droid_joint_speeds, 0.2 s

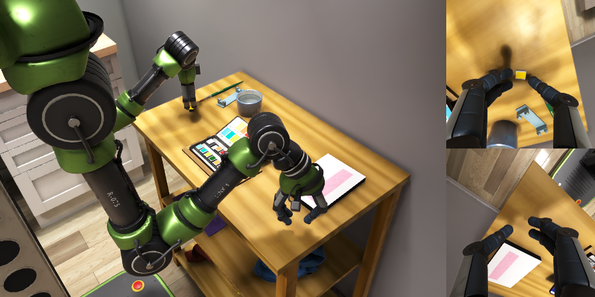R joints 19 0 133 -19 -97 -158, 424 -378 62, 0 0 -100, -65 76 0, 25, tips 0 -21 145, 12 21 147, -12 20 147. L joints -10 11 114 -37 -103 -130, 525 205 35, 0 0 -100, 56 83 0, 25, tips 0 21 146, 12 -21 146, -12 -20 146. Torso joints 563. Base. Camera -32 -770 771, 43 63 -65, 79 -61 -6

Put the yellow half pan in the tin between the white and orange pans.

[0.00, 0.00, 0.00, 0.00, 0.00, 0.00, 0.80, 0.000, 0.000, 0.000, 0.000, 0.000, 0.000, 0.000, 0.000, 0.000, 0.01, 0.00, -0.03, 0.01, 0.00, 0.04, 0.80, 0.000, 0.000, 0.000, 0.000, 0.000, 0.000, 0.000, 0.000, 0.000, 0.000, 0.000, 0.000, 0.00]
